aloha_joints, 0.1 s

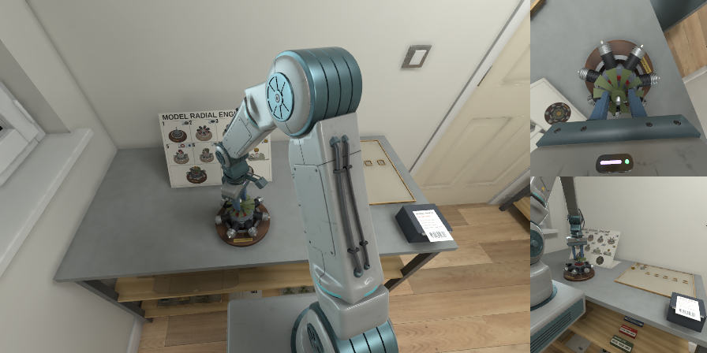R joints -13 31 14 115 -13 36 155, 471 185 129, 0 -2 -100, -87 49 -1, 34. Torso joints 518. Base. Head -5 48. Camera 2 143 767, 67 -6 -74, -9 -100 0
[-0.234, 0.535, 0.241, 2.013, -0.231, 0.629, 2.712, 0.31, 0.518, 0.000, 0.000, 0.000, -0.086, 0.837]

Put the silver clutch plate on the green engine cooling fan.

[-0.187, 0.508, 0.288, 2.003, -0.245, 0.673, 2.698, 0.34, 0.517, 0.000, 0.000, 0.000, -0.085, 0.837]
